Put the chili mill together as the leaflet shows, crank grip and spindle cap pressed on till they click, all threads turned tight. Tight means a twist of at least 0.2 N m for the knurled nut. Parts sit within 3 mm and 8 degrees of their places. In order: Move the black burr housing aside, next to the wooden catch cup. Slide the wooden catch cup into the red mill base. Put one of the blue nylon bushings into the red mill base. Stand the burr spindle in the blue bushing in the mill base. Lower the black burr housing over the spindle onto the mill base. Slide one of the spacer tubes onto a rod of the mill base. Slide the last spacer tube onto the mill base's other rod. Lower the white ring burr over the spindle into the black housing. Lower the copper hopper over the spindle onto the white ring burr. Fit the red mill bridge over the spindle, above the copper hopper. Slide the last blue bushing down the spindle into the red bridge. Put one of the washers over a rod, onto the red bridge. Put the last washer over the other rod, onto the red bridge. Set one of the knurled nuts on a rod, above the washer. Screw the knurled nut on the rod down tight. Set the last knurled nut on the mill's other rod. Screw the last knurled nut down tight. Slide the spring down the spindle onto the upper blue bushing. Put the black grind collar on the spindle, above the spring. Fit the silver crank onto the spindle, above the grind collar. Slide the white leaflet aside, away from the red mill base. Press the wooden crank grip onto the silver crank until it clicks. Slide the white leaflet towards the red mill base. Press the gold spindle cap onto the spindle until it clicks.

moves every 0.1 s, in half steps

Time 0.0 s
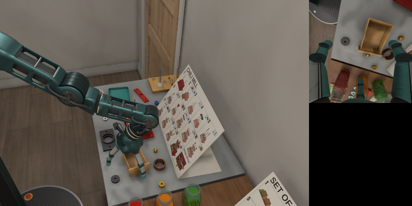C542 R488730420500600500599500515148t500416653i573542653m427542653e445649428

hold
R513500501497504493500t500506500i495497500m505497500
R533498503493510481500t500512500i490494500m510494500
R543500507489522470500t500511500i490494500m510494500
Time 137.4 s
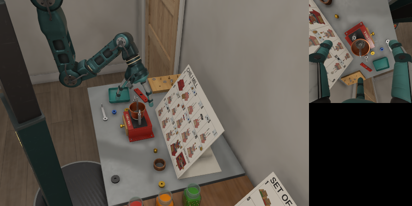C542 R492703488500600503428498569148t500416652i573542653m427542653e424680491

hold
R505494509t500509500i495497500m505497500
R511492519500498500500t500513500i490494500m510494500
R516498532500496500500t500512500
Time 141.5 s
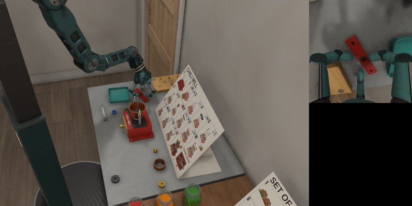C542 R495755548500600500411500546047t500468636i528516636m473516636e437676510

R500522500
R500514500
R500504500
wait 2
Rt500504501i496498501m504498501
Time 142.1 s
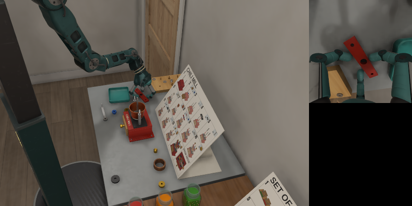C542 R495757548500600500411500546047t500468636i528516636m473516636e438676511

Rt500504500
Ri496498500
Rt500505500i500500501m504498500
Ri501500500m504498500
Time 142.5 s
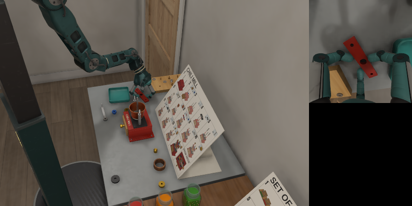C542 R495757548500600500411500546038t500473636i525514636m477513636e438676511

Rm504498500
Rt500503500m500500501
Rt500503500m499501500
Rt500503500
Rt500500501
Rt500500499i497498499m504498499
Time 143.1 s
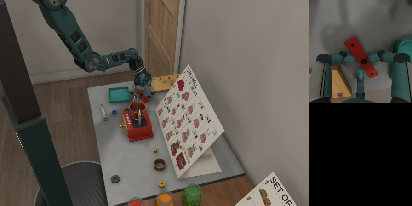C542 R496757548500600500411500546035t500478636i525515636m478513636e438676511

Rt500502498i493496497m508496497
Rt500505496i491495495m509495495
Rt500505497i492495496
R500496500t500504498
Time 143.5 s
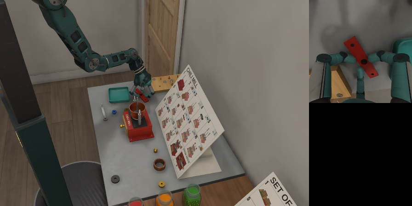C542 R495757548500600500411500546030t500479635i524514635m482510635e438676511

R500488500
R503476501
R504468500
R509450495499502498500m505497497
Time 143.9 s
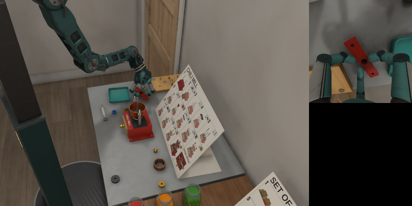C542 R496753548500600500411500546029t500479635i525514636m483510634e437676510

R515428484499504498500
R522412466500506500500
R523406449500508500500
R522408432499512503500
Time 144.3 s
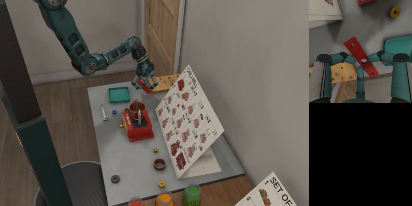C542 R500735541501600500413501550029t500479635i525514636m483510635e435678505

R519412420499512503500
R514420412501512502500
R508426407500514500500
R500430404498514501500
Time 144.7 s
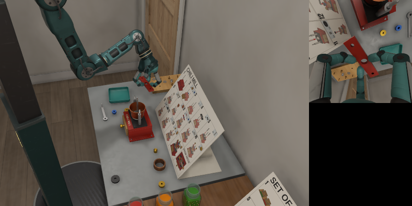C542 R503717523500600501419500558029t500479635i525514636m483510635e435679500

R490434399498512501500
R481438398498512501500
R472444397498512501500
R466462404498512501500
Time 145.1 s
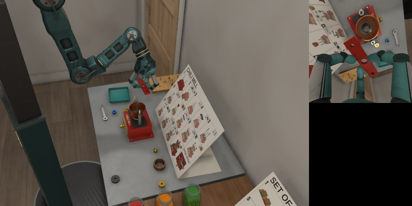C542 R500704501500600501424500565029t500479635i525514636m483510635e432680494

R463488418498510501500
R470510443497508499500
R486528473
R495528493
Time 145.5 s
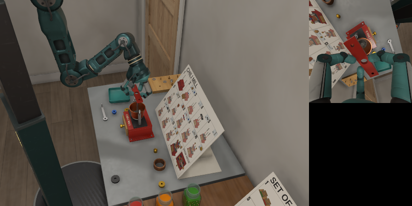C542 R494705488501600500428500569029t500479635i525514636m483510635e424680491

R500514500
hold
hold
hold
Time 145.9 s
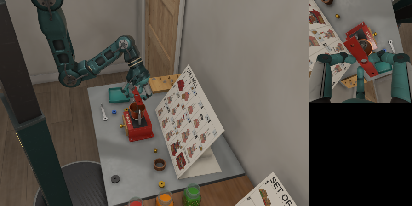C542 R494707488501600500428501569029t500479635i525514636m483510635e423681491

R500500500
hold
hold
hold
R500500500503500501500
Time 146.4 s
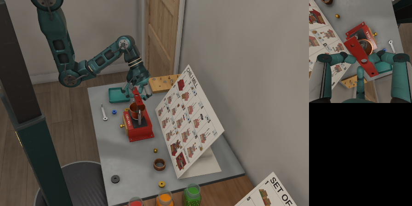C542 R494707488501600500428501569029t500479635i525514636m483510635e423681491

R502502499
R502502499504502500500
R503502501
R503504501502502499500
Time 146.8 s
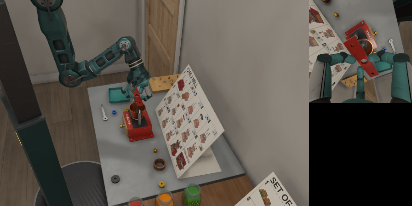C542 R494708488500600502429498570029t500479635i525514636m483510635e424681491

R500506500
R497506499
R500506500
R500504500
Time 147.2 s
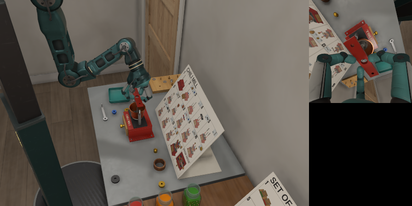C542 R494709488501600503429499570029t500479635i525514636m483510635e423681490

hold
hold
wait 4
R500514500502500499500
R500526500
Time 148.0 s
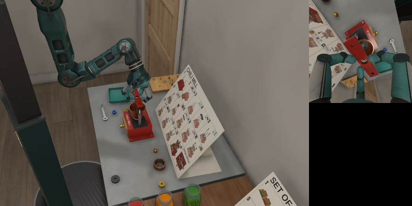C542 R494710488501600503429498570029t500479635i525514636m483510635e422681490

R500528500
R498526501
R498520501501500497500
R500516500
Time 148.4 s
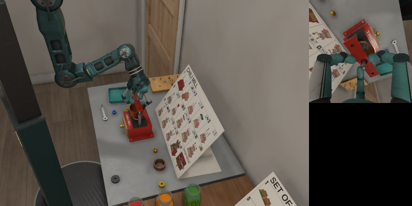C542 R494716489501600504429498570029t500479635i525514636m483510635e419681490

R500520500
R500526500
R500526500
R500518500
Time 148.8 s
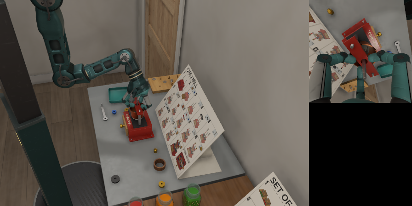C542 R494721489502600504429498570029t500479635i525514636m483510635e418681490

R500508500
R500502500
hold
hold
Rt500502498
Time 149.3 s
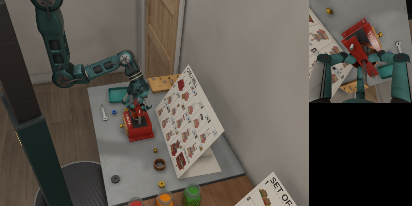C542 R494723489502600504429499570029t500479635i525514636m483510635e417681490

Rt500499499i494497497m501499498
Rt500493502i499499500m494503501
Rt500489504i502501501m490506502
Rt500490503i503502501m489506502
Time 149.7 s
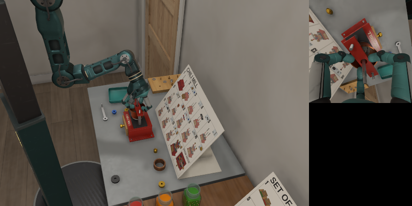C542 R494722488502600504429499570037t500473637i525515636m479512635e417681490

Rt500494500m493504501
R500498500t500498500
R500480500t500500499
R500458500
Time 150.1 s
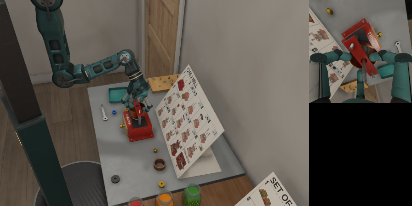C542 R494721489502600504429499570048t500468637i528516637m472516636e418681490

R500444500
R500442500
R500452500
R500464500
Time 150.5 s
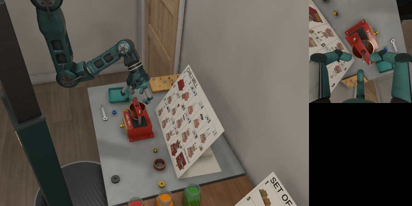C542 R494709489502600504429499570048t500468637i528516637m472516636e422681490

R500480500
hold
hold
hold
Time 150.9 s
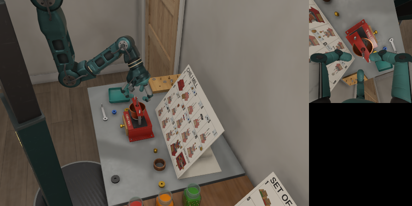C542 R494707489502600504429499570048t500468637i528516637m472516636e423681490

R499488526513512500500t500504500i495497500m504497500
R493478556525522499500
R471488577523526500500m504498500
R442510586513526500500i499500500
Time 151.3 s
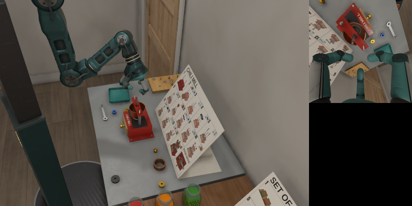C542 R490704501504598517441489580038t500472636i523513637m476514636e424680491

R421536579499520496500t500503499i497498498m503499499
R412558563485512495500t500502500i498499500m502499500
R421580545485506499500i498499499m502499499
R434596533489504506500t500503499i495497498m505497498
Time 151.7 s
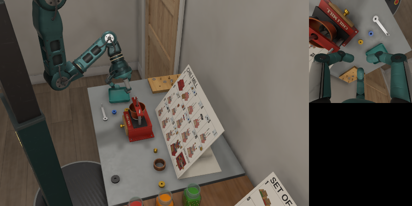C542 R473718513508599508448497585034t500474636i521512636m478513636e412680485

R446608520494510513500t500499500i499500500m501500500
R452612509495516515500t500502499i497498499m503498499
R459606494496526512500t500500501i502501502m498501502
R468592482494532507500i502501501
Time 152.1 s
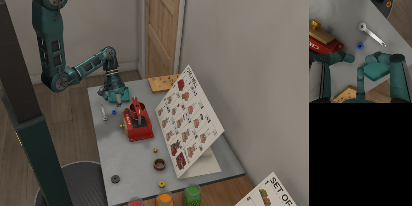C542 R463741514500600503462497592030t500475636i519511636m480512636e410680481

R480570482494526502500
R493548486496516500500
R499524492
R501506497500502500500
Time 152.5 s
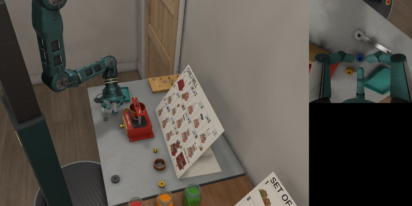C542 R461750511500600500471500596033t500475637i521512636m479512637e411680482

hold
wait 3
R500500500
hold
hold
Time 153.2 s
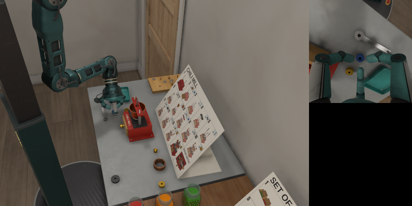C542 R461750511500600500472500596033t500475637i521512636m479512637e411680482

R500512500
R502524499
R502526499
R500522500
